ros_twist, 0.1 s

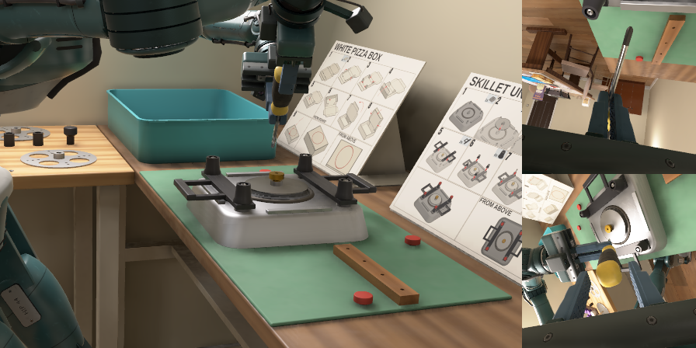R 439 -60 1096, 0 69 -72, 0 -72 -69, 51. L 439 26 1014, 0 -81 -58, 100 0 0, 5. Base. Camera 318 -1206 1241, 8 96 -25, 100 -7 6

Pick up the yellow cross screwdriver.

right_twist: {linear: {x: 0.001, y: 0.095, z: -0.094}, angular: {x: 0.00, y: 0.00, z: 0.00}}
right_gripper: {position: 0.051}
left_twist: {linear: {x: 0.000, y: 0.000, z: 0.000}, angular: {x: 0.00, y: 0.00, z: 0.00}}
left_gripper: {position: 0.000}
cmd_vel: {linear: {x: 0.000, y: 0.000}, angular: {z: 0.00}}
